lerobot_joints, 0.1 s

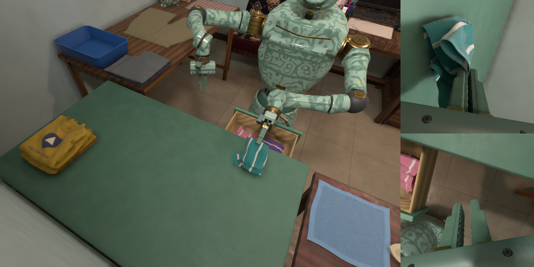R joints 121 63 -98 104 -111 92 -18, 569 -310 890, 20 16 -97, 51 -86 -4, 10. L joints 96 17 -95 93 41 -90 28, 702 32 840, 89 0 -46, 46 0 89, 2. Torso joints 167. Base. Camera 1311 67 1541, -57 -29 -77, -49 87 3
{"right_j1.pos": 120.8, "right_j2.pos": 63.4, "right_j3.pos": -98.4, "right_j4.pos": 103.9, "right_j5.pos": -111.0, "right_j6.pos": 91.9, "right_j7.pos": -17.6, "right_grip.pos": 9, "left_j1.pos": 95.6, "left_j2.pos": 16.6, "left_j3.pos": -94.7, "left_j4.pos": 92.6, "left_j5.pos": 41.3, "left_j6.pos": -90.1, "left_j7.pos": 27.6, "left_grip.pos": 2, "t1.pos": 167.2, "forward.pos": 0.0, "left.pos": 0.0, "turn_left.pos": 0.0}

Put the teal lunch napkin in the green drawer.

{"right_j1.pos": 120.8, "right_j2.pos": 63.4, "right_j3.pos": -98.4, "right_j4.pos": 103.9, "right_j5.pos": -111.0, "right_j6.pos": 92.0, "right_j7.pos": -17.6, "right_grip.pos": 9, "left_j1.pos": 91.7, "left_j2.pos": 17.2, "left_j3.pos": -96.4, "left_j4.pos": 96.4, "left_j5.pos": 35.2, "left_j6.pos": -94.0, "left_j7.pos": 33.1, "left_grip.pos": 0, "t1.pos": 167.2, "forward.pos": -0.2, "left.pos": 0.0, "turn_left.pos": 0.0}
